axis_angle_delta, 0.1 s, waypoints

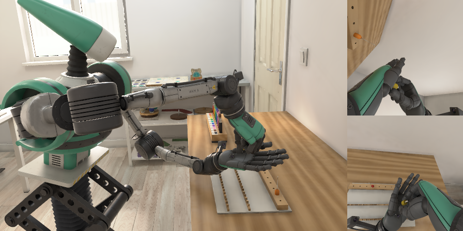R 590 -30 176, -22 43 -87, 94 -15 -31, 5, tips 15 33 124, 15 61 126, 6 44 74, -10 40 66, -22 39 60. L 607 -45 218, 22 -39 89, -94 16 31, 30, tips 55 -104 74, 27 -144 96, 5 -153 102, -18 -144 98, -40 -122 85. Base. Camera 603 -880 522, -24 93 -28, 97 24 -5

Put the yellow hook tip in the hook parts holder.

right position: 0.0 0.0 0.0; rotation: 0.81 0.02 0.58 0.8; gripper: 0.0; thumb: 0.0 0.3 0.0; index: 0.1 -0.6 0.0; middle: 0.0 0.0 0.0; ring: 0.0 0.0 0.0; little: 0.0 0.0 -0.1
left position: 0.0 0.0 0.0; rotation: 0.98 0.22 0.01 0.4; gripper: 2.9; thumb: 0.0 -0.1 0.0; index: 0.0 0.1 0.2; middle: 0.0 0.1 0.1; ring: 0.0 0.0 0.0; little: 0.0 0.0 0.1
base: 0.0 0.0 0.0
